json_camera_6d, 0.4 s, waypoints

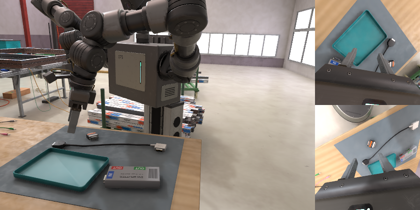R -310 -52 904, 15 99 6, 91 -11 -40, 61. L -257 54 671, -32 90 29, -32 -39 87, 61. Base. Camera 404, 3 -95 -30
{"right": {"position": [-0.310, -0.052, 0.904], "rotation": [0.387, -0.117, 0.915, 0.910, -0.114, -0.399], "gripper": 0.061}, "left": {"position": [-0.257, 0.054, 0.671], "rotation": [-0.893, -0.185, -0.410, -0.317, -0.389, 0.865], "gripper": 0.061}, "base": [0.000, 0.000, 0.000]}

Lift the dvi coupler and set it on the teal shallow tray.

{"right": {"position": [-0.293, -0.008, 0.897], "rotation": [0.917, -0.181, 0.357, 0.349, -0.073, -0.934], "gripper": 0.061}, "left": {"position": [-0.270, 0.063, 0.700], "rotation": [-0.896, -0.309, -0.318, -0.193, -0.374, 0.907], "gripper": 0.061}, "base": [0.000, 0.000, 0.000]}
